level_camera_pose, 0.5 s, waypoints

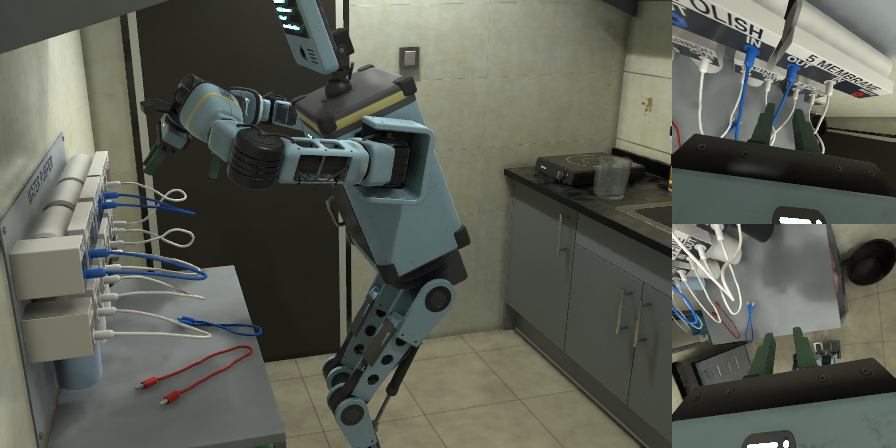R -349 466 1862, -22 84 -49, -21 46 87, 26. L -439 366 1562, -61 79 7, -24 -26 94, 26. Base. Camera 1532, 0 31 95, 100 1 0
R413617716478584451479546587026 L390591641439579507476474594026 B500500500

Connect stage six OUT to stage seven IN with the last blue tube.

R413617715 L390591640 B499581500
